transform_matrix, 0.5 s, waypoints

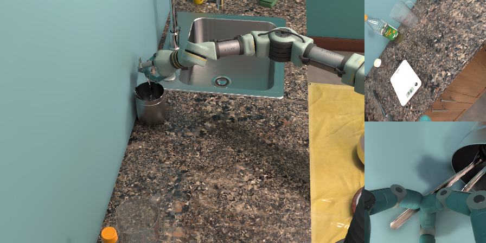R 484 -883 1086, 42 -73 -54, 77 60 -21, 0, tips 0 -11 133, 3 1 131, -7 7 133. L 393 71 1252, 46 -74 -50, -89 -40 -23, 142, tips 0 82 147, 71 -41 147, -71 -41 147. Camera 1139 314 2196, -39 -58 -71, -81 59 -3
right matrix: -0.476 0.772 0.422 0.484 0.329 0.601 -0.728 -0.883 -0.816 -0.207 -0.540 1.086; gripper: 0.000; thumb: 0.000 -0.011 0.133; index: 0.003 0.001 0.131; middle: -0.007 0.007 0.133
left matrix: 0.025 -0.888 0.458 0.393 -0.547 -0.396 -0.738 0.071 0.837 -0.233 -0.496 1.252; gripper: 0.142; thumb: 0.000 0.082 0.147; index: 0.071 -0.041 0.147; middle: -0.071 -0.041 0.147

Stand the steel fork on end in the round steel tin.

right matrix: -0.477 0.771 0.423 0.484 0.330 0.603 -0.726 -0.883 -0.815 -0.207 -0.542 1.065; thumb: 0.000 -0.006 0.130; index: 0.000 0.000 0.129; middle: -0.002 0.001 0.129
left matrix: 0.024 -0.888 0.459 0.394 -0.547 -0.396 -0.738 0.071 0.837 -0.233 -0.495 1.251
